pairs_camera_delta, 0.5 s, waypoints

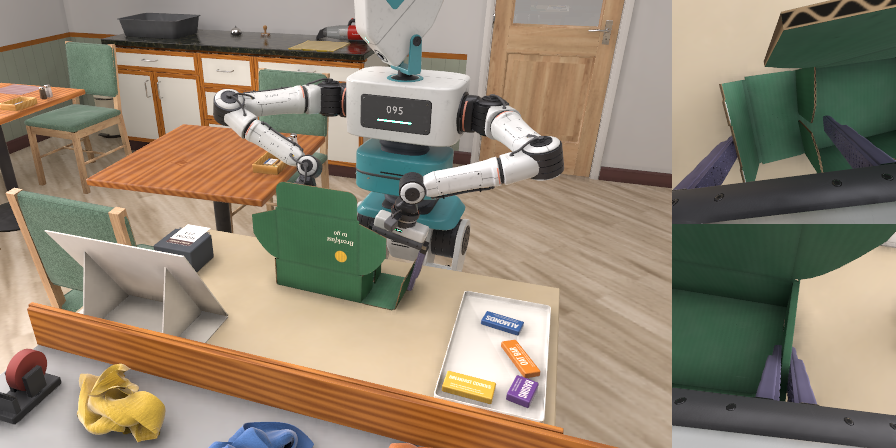R -119 97 1616, -18 98 2, -93 -18 33, 9. L 133 132 1509, -18 84 51, -91 -34 24, 120. Base. Camera 845, -1 -89 -45

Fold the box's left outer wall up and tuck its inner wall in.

R: position x=+0 y=+5 z=+3 rotation rx=+0.6 ry=-0.4 rz=+1.1 grip=-4 | L: position x=+0 y=+9 z=+5 rotation rx=-1.1 ry=+1.1 rz=-2.2 grip=-5 | base forward=+0 left=+0 turn_left=+0.0
